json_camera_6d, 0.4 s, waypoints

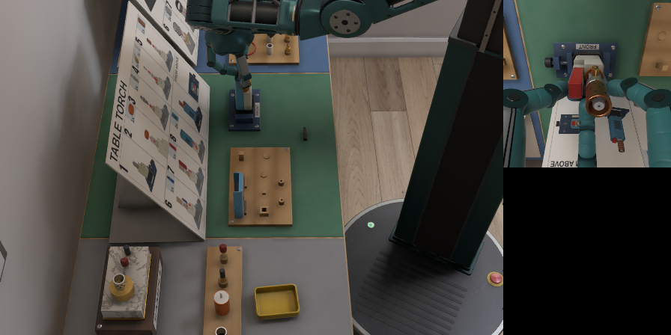R -40 -201 1512, 5 60 79, -50 71 -50, 29, tips 0 -32 152, 29 17 152, 2 -1 138. Base. Camera 1209, -1 -60 -80
{"arm": {"position": [-0.040, -0.201, 1.512], "rotation": [0.867, 0.367, -0.338, -0.496, 0.706, -0.505], "gripper": 0.029, "thumb": [0.000, -0.032, 0.152], "index": [0.029, 0.017, 0.152], "middle": [0.002, -0.001, 0.138]}, "base": [0.000, 0.000, 0.000]}

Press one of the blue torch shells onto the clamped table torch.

{"arm": {"position": [-0.038, -0.201, 1.512], "rotation": [0.867, 0.367, -0.337, -0.496, 0.706, -0.505], "gripper": 0.030, "thumb": [0.000, -0.033, 0.152], "index": [0.031, 0.018, 0.152], "middle": [0.001, -0.001, 0.138]}, "base": [0.000, 0.000, 0.001]}
